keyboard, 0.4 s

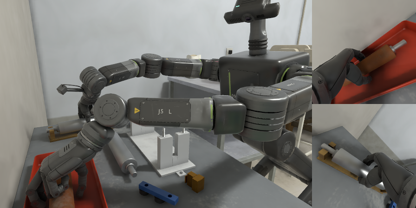R -286 306 787, 0 100 0, -54 0 84, 37, tips 15 22 124, 24 74 125, 6 74 125, -10 40 63, -21 39 57. L -210 318 382, -10 99 -4, 90 10 42, 59, tips 15 -10 124, 24 -83 126, 6 -85 126, -10 -41 60, -22 -40 54. Base. Camera 340, 0 27 96, 100 0 0

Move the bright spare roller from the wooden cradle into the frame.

R> a1 r9 x15 thumb 0 1 0 index 0 -3 -1 middle 0 -2 -1 ring 0 0 -4 little -1 0 -2 L> d5 r33 w1 z4 thumb 0 -4 1 index -1 1 0 middle 0 1 0 ring 0 2 3 little 1 1 4
